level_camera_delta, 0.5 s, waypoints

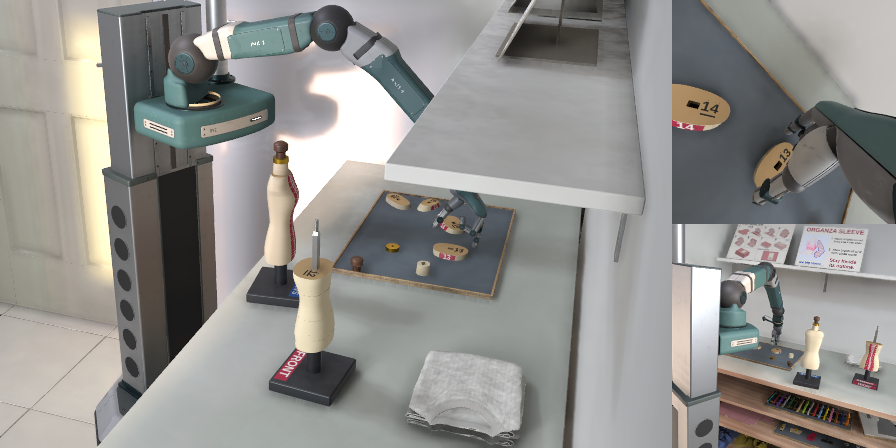R 308 812 1725, -34 94 8, 91 35 -22, 61, tips 15 -5 125, 15 99 126, 7 43 74. Base. Camera 861, 1 42 91, 100 -3 0

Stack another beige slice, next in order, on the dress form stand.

R483496470485498460502t500498500i500502500m500500500 B500500500
